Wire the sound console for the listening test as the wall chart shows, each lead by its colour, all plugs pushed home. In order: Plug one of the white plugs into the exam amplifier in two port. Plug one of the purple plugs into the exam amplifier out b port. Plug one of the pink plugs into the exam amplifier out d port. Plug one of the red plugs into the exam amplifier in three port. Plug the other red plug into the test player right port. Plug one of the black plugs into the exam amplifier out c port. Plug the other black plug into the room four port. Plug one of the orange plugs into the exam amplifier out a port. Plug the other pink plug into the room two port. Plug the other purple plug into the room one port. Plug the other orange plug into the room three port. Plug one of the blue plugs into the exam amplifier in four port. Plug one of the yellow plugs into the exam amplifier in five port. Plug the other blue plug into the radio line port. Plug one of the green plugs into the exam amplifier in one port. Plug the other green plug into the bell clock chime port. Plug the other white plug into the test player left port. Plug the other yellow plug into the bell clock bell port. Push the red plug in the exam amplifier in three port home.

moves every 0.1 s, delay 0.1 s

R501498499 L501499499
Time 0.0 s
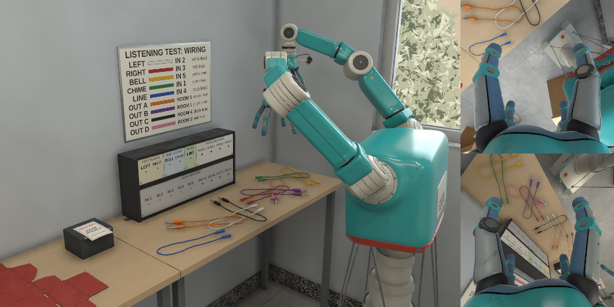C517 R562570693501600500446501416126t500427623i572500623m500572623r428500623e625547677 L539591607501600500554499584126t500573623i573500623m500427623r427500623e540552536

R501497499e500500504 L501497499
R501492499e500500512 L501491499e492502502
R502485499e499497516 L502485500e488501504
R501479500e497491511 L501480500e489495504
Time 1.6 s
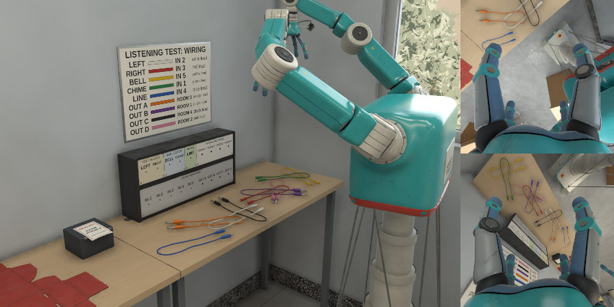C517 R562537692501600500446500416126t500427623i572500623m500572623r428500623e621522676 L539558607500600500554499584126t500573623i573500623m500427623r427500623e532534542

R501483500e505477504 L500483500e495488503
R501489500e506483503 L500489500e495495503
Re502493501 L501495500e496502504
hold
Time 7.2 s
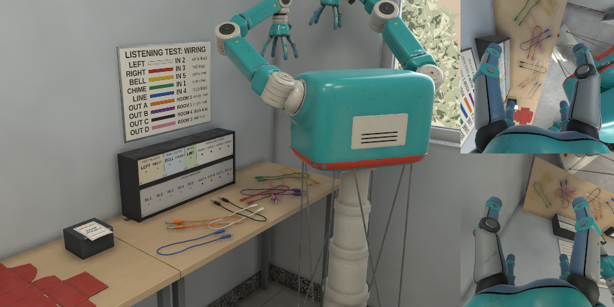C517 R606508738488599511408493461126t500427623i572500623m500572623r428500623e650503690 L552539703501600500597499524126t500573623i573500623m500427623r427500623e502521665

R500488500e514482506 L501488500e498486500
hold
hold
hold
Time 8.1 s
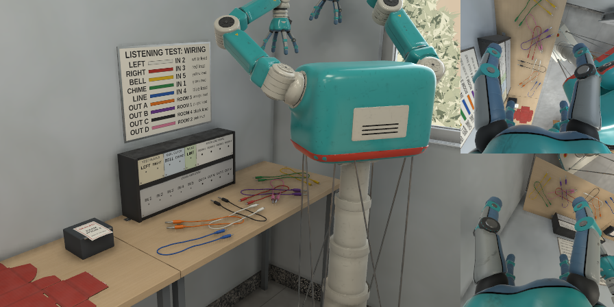C517 R606505739488599511408493461126t500427623i572500623m500572623r428500623e653496692 L552535703501600500597499524126t500573623i573500623m500427623r427500623e502515665

L507505499498498495500
L511508499498498493500e496503499
L514510498497497491500e495503498
L516511497496496489500e494506499
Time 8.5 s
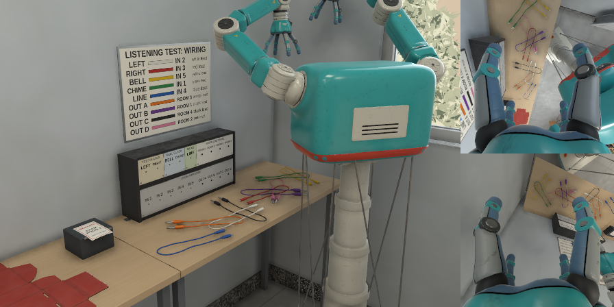C517 R606505739488599511408493461126t500427623i572500623m500572623r428500623e653496692 L555538703508600498596493526126t500573623i573500623m500427623r427500623e501517665

L519513497494495486500e493509500
L522514497493493484500e492510500
L525513496491491483500e491511499
L526512495490489481500e491511499
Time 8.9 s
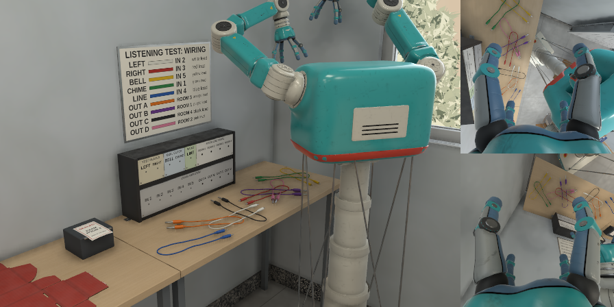C517 R606504739488599511408493461126t500427623i572500623m500572623r428500623e653496692 L563543702525597492592479533126t500573623i573500623m500427623r427500623e498520665

L528511495488487480500e490513499
L528508496485485479500e490514499
L527505498482482477500e489515498
L526504500480480477500e487516496
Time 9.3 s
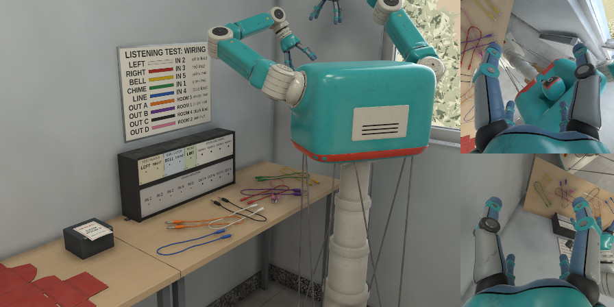C517 R606504738488599511408493461126t500427623i572500623m500572623r428500623e653496692 L577549700557581483573461557126t500573623i573500623m500427623r427500623e495525665

L523502504478478477500e488517496
L519500509475475478500e488516495
L515501515473473478500e488517495
L510503521471471479500e487519494
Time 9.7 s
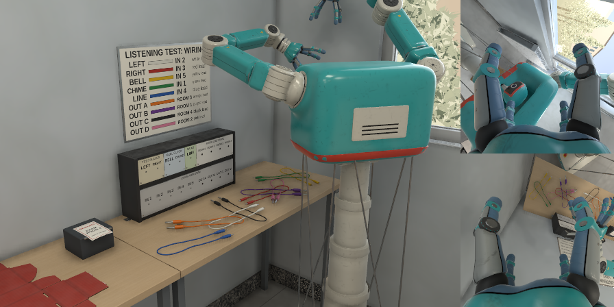C517 R606505739488599511408493461126t500427623i572500623m500572623r428500623e653496692 L588550702585550485535467588126t500573623i573500623m500427623r427500623e489532663

L503508526468469480500e488517493
L495514530466468481500
L488521533465467483500
L481530533464466485500
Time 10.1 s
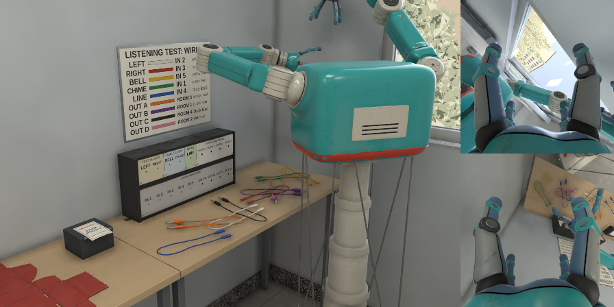C517 R606505739488599511408493461126t500427623i572500623m500572623r428500623e653496692 L589553714597520512486510598126t500573623i573500623m500427623r427500623e484539660

L474539531464465487500
L468548527464464489500
L463556519464465491500
L458563510464465493500e491514489
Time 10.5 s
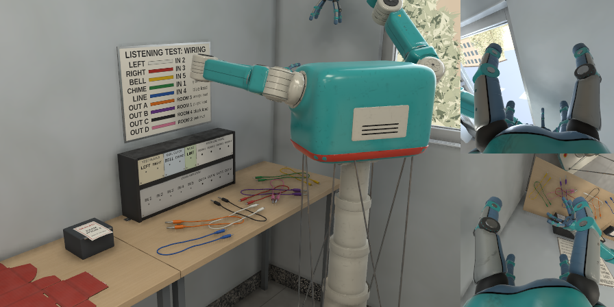C517 R606504739488599511408493461126t500427623i572500623m500572623r428500623e653496692 L578570729584518551450563559126t500573623i573500623m500427623r427500623e480546656

L456567500465466495500
L456570489466467498500
L456568479467468500500
L457564469468470502500
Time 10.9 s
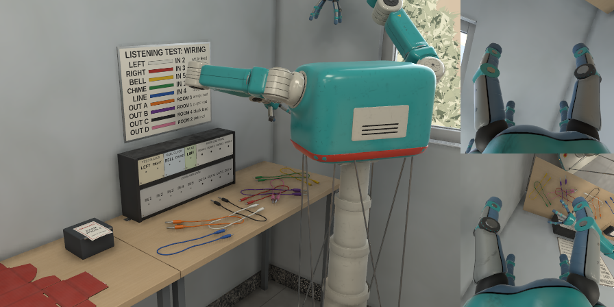C517 R606504739488599511408493461126t500427623i572500623m500572623r428500623e653496692 L558600730554546571443582490126t500573623i573500623m500427623r427500623e476553651

L459559461470472504500
L462553456472475505500
L466545453474477506500
L470538452476479507500
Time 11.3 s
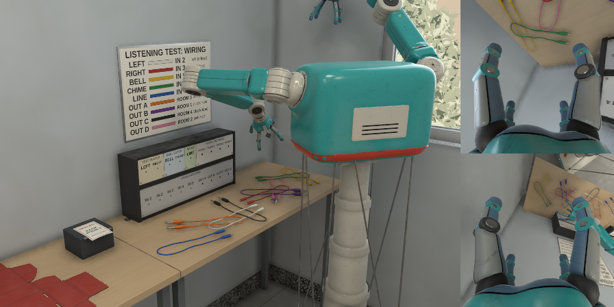C517 R606504739488599511408493461126t500427623i572500623m500572623r428500623e653496692 L540628713523578558457562434126t500573623i573500623m500427623r427500623e473556646

L473531452479482507500
L477524455481485507500e496508492
L481517459484488507500
L485512465486490506500
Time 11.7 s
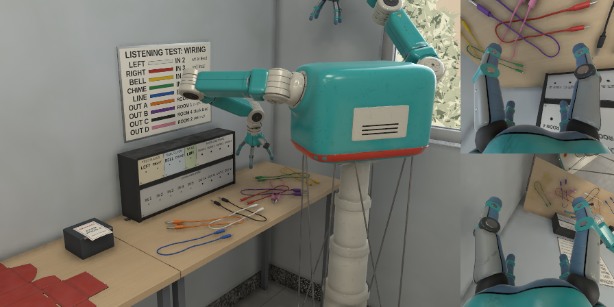C517 R606504739488599511408493461126t500427623i572500623m500572623r428500623e653496692 L527642692501594533475532409126t500573623i573500623m500427623r427500623e471559643

L488509472489492505500
L492506479492495504500
L495502486495497502500
L498500493
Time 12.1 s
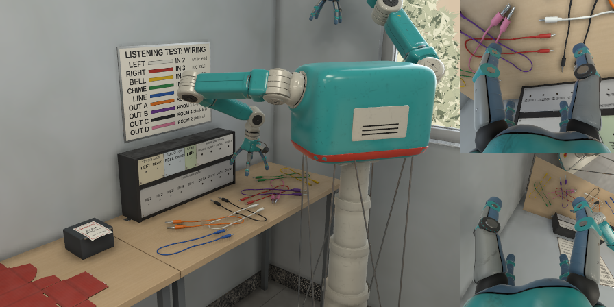C517 R606504739488599511408493461126t500427623i572500623m500572623r428500623e653496692 L522647679491598516485514402126t500573623i573500623m500427623r427500623e470561641

hold
L500499500500500501500
hold
L500498500500500500500
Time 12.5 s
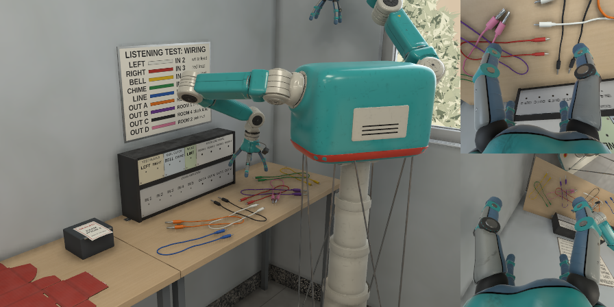C517 R606504738488599511408493461126t500427623i572500623m500572623r428500623e653496692 L521648677489598514486512402126t500573623i573500623m500427623r427500623e470561641

L501499499500501500500t500492500i491500500m500509500r509500500
L501500498500503500500t500488500i488500500m500512500r512500500
L501502496500507500500t500489500i489500500m500511500r511500500
L500503495500512500500t500491499i490500499m500510499r510500499
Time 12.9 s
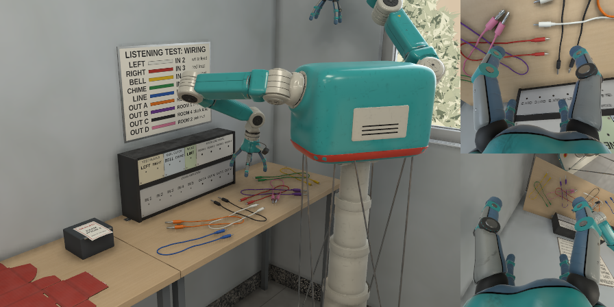C517 R606504738488599511408493461126t500427623i572500623m500572623r428500623e653496692 L521648677490598514484512402118t500566624i565500624m500435624r435500624e470561641

L500505493500516500500t500494500i489500500m500511500r511500500
L500506492500517500500t500495500i489500500m500511500r511500500
L501506492500517500500t500495500i488500500m500512500r512500500
L501505492500517500500t500494500i488500500m500512500r512500500
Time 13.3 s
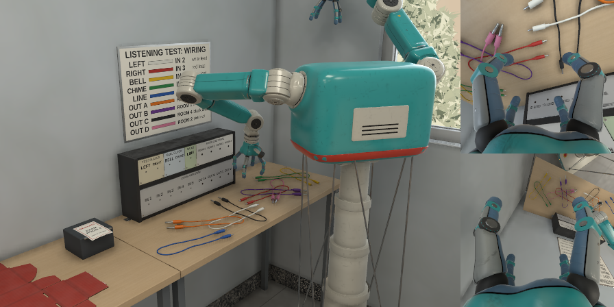C517 R606504738488599511408493461126t500427623i572500623m500572623r428500623e653496692 L521650675493599516463512408096t500556623i553500623m500447623r447500623e470561639

L501505492500517500500t500492500i488500500m500512500r512500500
L501506492500517500500t500491500i488500500m500512500r512500500
L500506492501517500500t500491500i488500500m500512500r512500500
L500505493501517500500t500492500i488500500m500512500r512500500
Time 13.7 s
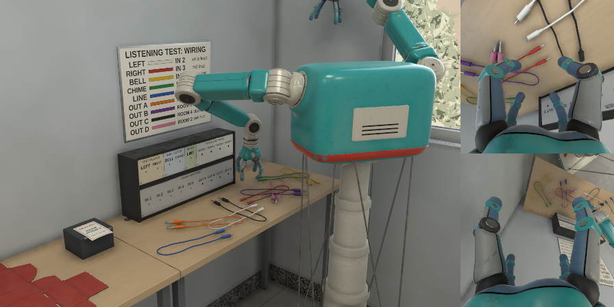C517 R606504739488599511408493461126t500427623i572500623m500572623r428500623e653496692 L522653672497599517441512420074t500548623i540500623m500460623r460500623e469561637

L500506493500517500500t500489500i488500500m500512500r512500500
L501506493500517500500t500488500i494500500m500506500r506500500
L501506492500518500500t500488500i494500500m500506500r506500500
L501505492500518500500t500488500i496500500m500504500r504500500
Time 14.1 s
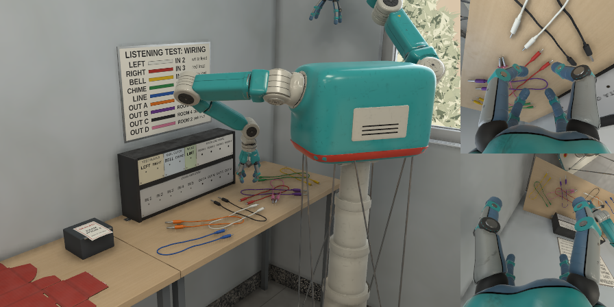C517 R606504739488599511408493461126t500427623i572500623m500572623r428500623e653496692 L522656669502598517422512438049t500536623i527500623m500473623r473500623e468561635

L500505493500517500500t500497499i493500498m500507498r507500498e501497502
L500505493500517500500t500488495i479500491m500521491r521500491
L501505493500517500500t500497499i497500499m500503499r503500499
L501505492500517501500t500488496i488500494m500512494r512500494
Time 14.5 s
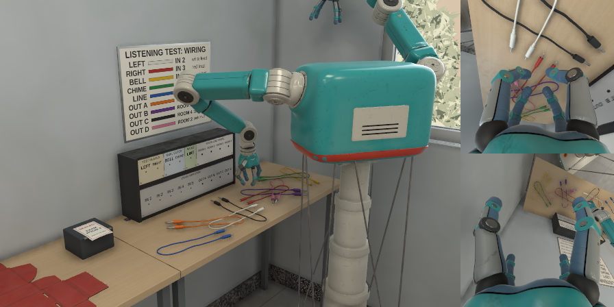C517 R606504738488599511408493461126t500427623i572500623m500572623r428500623e653496692 L522659666507598516409513461031t500525622i519500621m500481621r481500621e468560635

L501505492500517501500t500503502i510500504m500490504r490500504
L500505493500517500500t500502502
L501505493500517500500
L501506493500517500500
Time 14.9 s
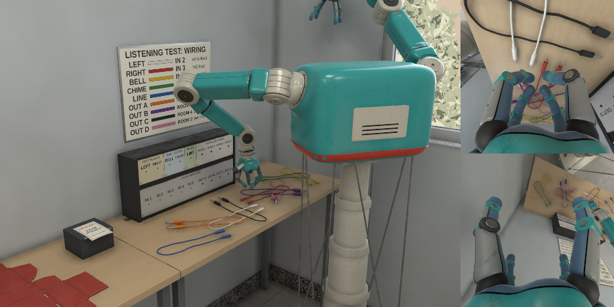C517 R606504738488599511408493461126t500427623i572500623m500572623r428500623e653496692 L523662663510599514402512486026t500521622i518500621m500482621r482500621e468560636

L500508493500516500500
L500512494500513500500
L501514496500509500500
L501513498
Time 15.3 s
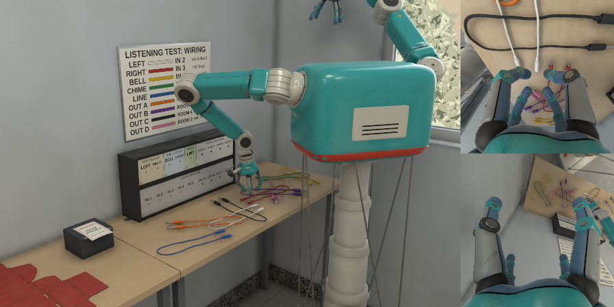C517 R606504738488599511408493461126t500427623i572500623m500572623r428500623e653496692 L523666660513598511401512509032t500523623i522500623m500478623r478500623e469561638

L500510499500501500500
L500506499
L500503499
hold
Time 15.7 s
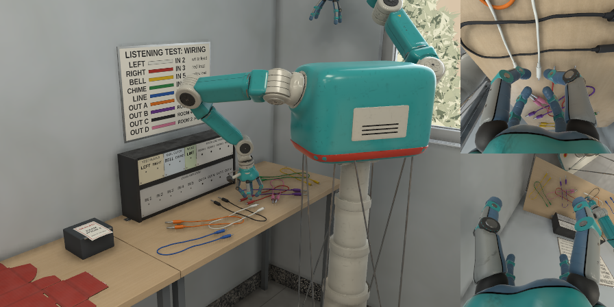C517 R606504739488599511408493461126t500427623i572500623m500572623r428500623e653496692 L523671659514598510402512513032t500523623i522500623m500478623r478500623e470565639

hold
hold
hold
hold
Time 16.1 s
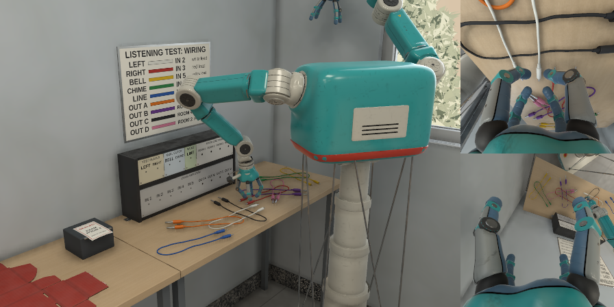C517 R606504739488599511408493461126t500427623i572500623m500572623r428500623e653496692 L523672659514598510402512513032t500523623i522500623m500478623r478500623e470565639

L500498499
L500497499
hold
hold
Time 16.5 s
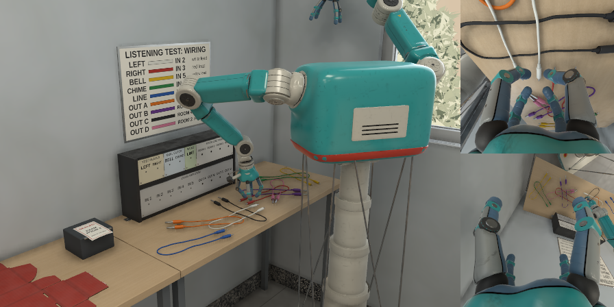C517 R606504739488599511408493461126t500427623i572500623m500572623r428500623e653496692 L523671659514598510402512513032t500523623i522500623m500478623r478500623e470565639

hold
L500503500
L500509501
L500516502501499500500
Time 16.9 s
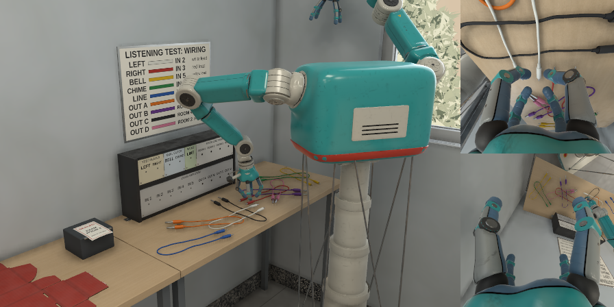C517 R606504738488599511408493461126t500427623i572500623m500572623r428500623e653496692 L523672659514598510402512513032t500523623i522500623m500478623r478500623e470565639

L500521502
L500520501e506515507
L500515499e505511506
L500508499e503508502
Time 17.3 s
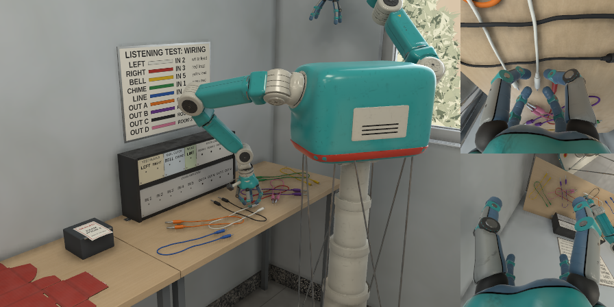C517 R606504738488599511408493461126t500427623i572500623m500572623r428500623e653496692 L523680660514598511402512512032t500523623i522500623m500478623r478500623e472572641

L500504499e501505500
L500501500e501503500
hold
Li501500501
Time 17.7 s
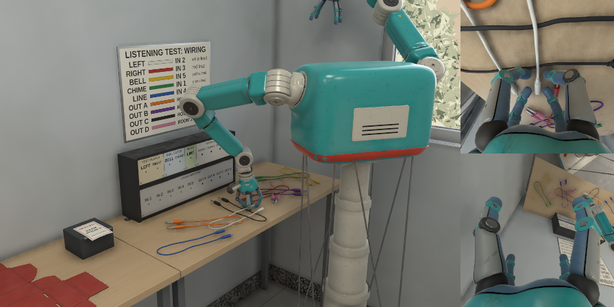C517 R606504738488599511408493461126t500427623i572500623m500572623r428500623e653496692 L523682660513598511401512512031t500522622i522500623m500478623r478500623e473574642

Lt500501501
Lt500497501i497500501m500504500r504500500
hold
Lt500496500i496500500m500505500r505500500
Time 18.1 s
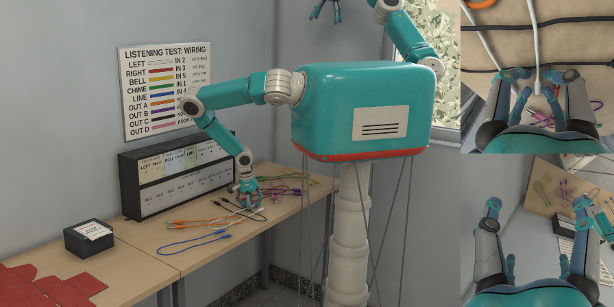C517 R606504738488599511408493461126t500427623i572500623m500572623r428500623e653496692 L523682660513598511401512512031t500522623i522500623m500478623r478500623e473574642

Lt500495500i495500500m500505500r505500500
L501501500t500495500i495500500m500505500r505500500
Li496500500m500505500r505500500
Lt500496500i496500500m500505500r505500500
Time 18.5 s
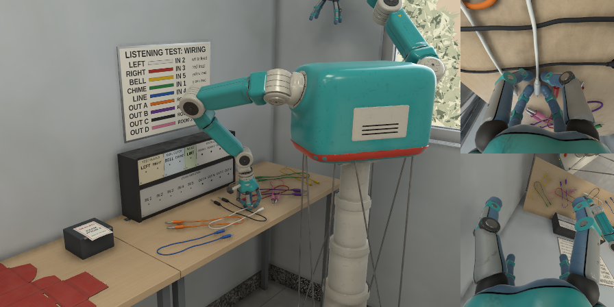C517 R606504738488599511408493461126t500427623i572500623m500572623r428500623e653496692 L523683660513598511401512512019t500516623i516500623m500484623r484500623e473574642

Lt500496500i496500500m500505500r505500500
Lt500496501i496500501m500500499r500500499
Lt500496500i496500500m500500499r500500499
Lt500496498i493500497m500510496r510500496
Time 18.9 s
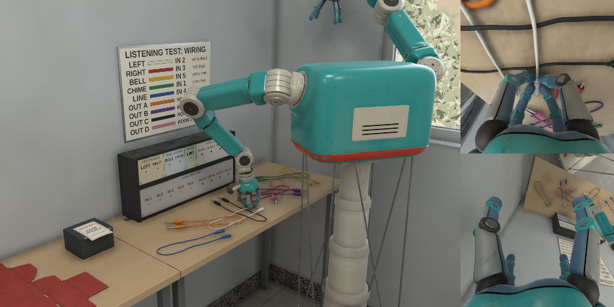C517 R606504738488599511408493461126t500427623i572500623m500572623r428500623e653496692 L523683660513598511401512512012t500511623i512500623m500486624r487500624e473574642

Lt500494497i490500495m500513495r513500495
Lt500494496i490500494m500513495r513500495
Lt500493496i489500494m500514493r514500493
Lt500492495i488500493m500515492r515500492
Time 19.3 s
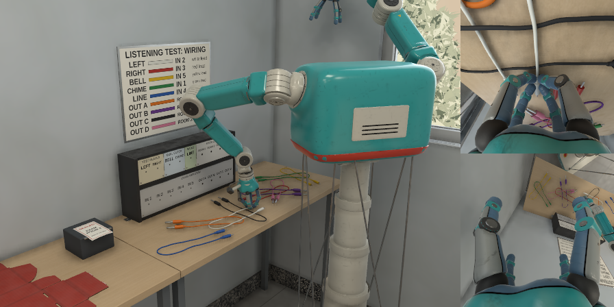C517 R606504738488599511408493461126t500427623i572500623m500572623r428500623e653496692 L523683660514598511402512512009t500510623i510500623m500488623r488500623e473574642

L500497499t500492495i487500493m500516491r516500491
L500493499t500491495i486500492m500518490r518500490
L500482500i485500491m500519489r519500489
L500472500t500491495i486500491m500520488r520500488
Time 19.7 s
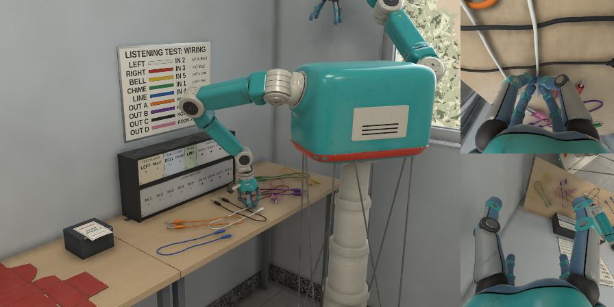C517 R606504739488599511408493461126t500427623i572500623m500572623r428500623e653496692 L523682660514598511402512512007t500508621i508500622m500488624r488500624e472573641

L500473499i485500490m500521487r521500487
L500480499t500490494i483500489m500522486r522500486
L500490499t500489493i482500488m500524485r524500485
Lt500488493i481500487m500525484r525500484
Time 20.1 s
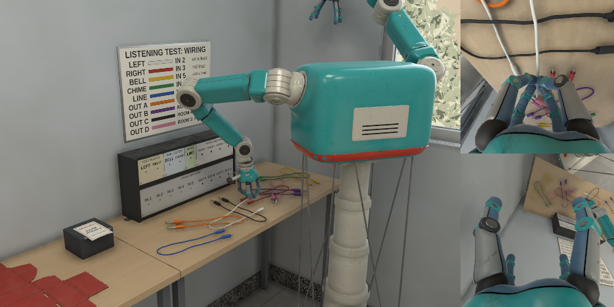C517 R606504738488599511408493461126t500427623i572500623m500572623r428500623e653496692 L523672660514598511402512512006t500507621i508500622m500488624r488500624e470565640

Lt500488492i480500486m500526483r526500483
Lt500487492i479500485m500527482r527500482
L499498499500499500500t500486491i478500484m500528481r528500481
L495494497500496500500t500485490i477500483m500529479r529500479
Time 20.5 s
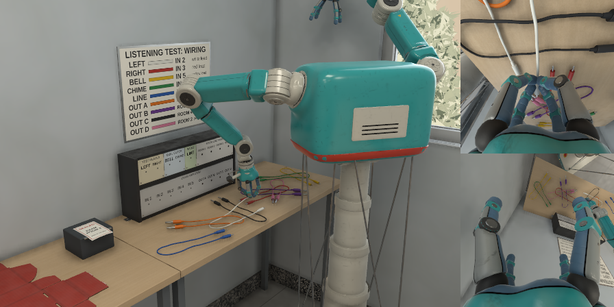C517 R606504739488599511408493461126t500427623i572500623m500572623r428500623e653496692 L523671660514598511402512512006t500507621i508500622m500488624r488500624e470564640

L487489494500491500500t500485489i476500482m500530478r530500478
L474483489499481500500t500484489i475500481m500531477r531500477
L462479484499472500500
L453483481499466500500
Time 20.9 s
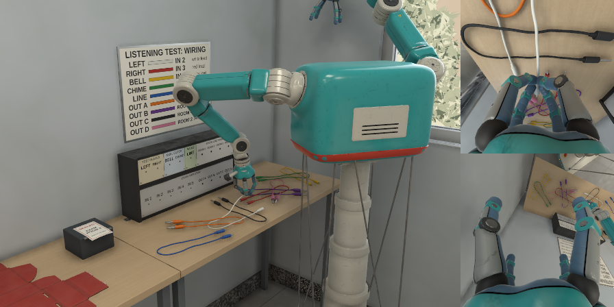C517 R606505739488599511408493461126t500427623i572500623m500572623r428500623e653496692 L519668659512598512401512502006t500507621i508500622m500488624r488500624e467560632

L448489479499463500500
L445494478499461500500
L445497479499461500500
L445499479499461500500
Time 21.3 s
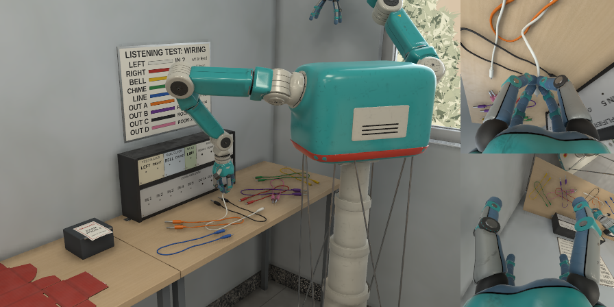C517 R606504738488599511408493461126t500427623i572500623m500572623r428500623e653496692 L495662649503599515417511445005t500507621i508500622m500488624r488500624e464550611

L445499479499461500500
L445500479500461500500
L446502479500461500500
L449509483499464500500
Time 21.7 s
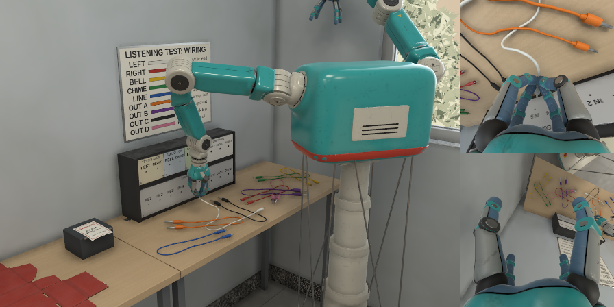C517 R606504738488599511408493461126t500427623i572500623m500572623r428500623e653496692 L471662640495599513462510408005t500507621i508500622m500488624r488500624e465545601

L453515488499470500500e498508513
Re500500500 L465514499500482500500
L476508509500493500500
L487504509
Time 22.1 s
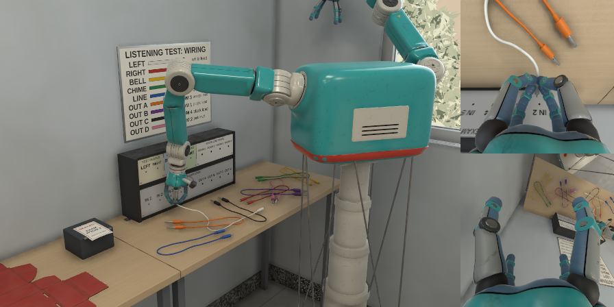C517 R606505738488599511408493461126t500427623i572500623m500572623r428500623e653496692 L451668635490599509505510401005t500507621i508500622m500488624r488500624e464548604

L493502506500500501500
hold
L499499500
hold
